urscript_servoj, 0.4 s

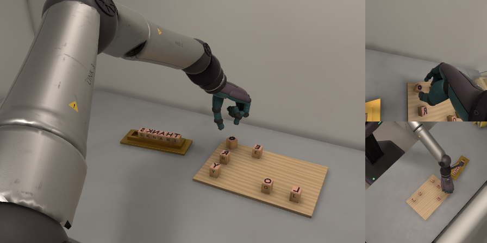R joints -25 75 -35 51 6 35 52, 782 63 86, -1 -1 -100, 82 -58 0, 18, tips 15 24 124, 15 71 126, 6 43 74, -10 41 66, -21 39 60. Torso joints 742. Base. Camera -42 -206 589, 78 38 -50, 43 -90 -2
servoj([-0.4383, 1.3040, -0.6194, 0.8845, 0.1099, 0.6159, 0.9097])
rq_move(206)
set_thumb([0.015, 0.024, 0.124])
set_index([0.015, 0.071, 0.126])
set_middle([0.006, 0.043, 0.074])
set_ring([-0.010, 0.041, 0.066])
set_little([-0.021, 0.039, 0.060])
set_torso([0.742])
set_base([0.000, 0.000, 0.0000])

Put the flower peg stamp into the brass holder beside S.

servoj([-0.4266, 1.3182, -0.6285, 0.8725, 0.1147, 0.6202, 0.9332])
set_middle([0.006, 0.044, 0.074])
set_little([-0.021, 0.039, 0.059])
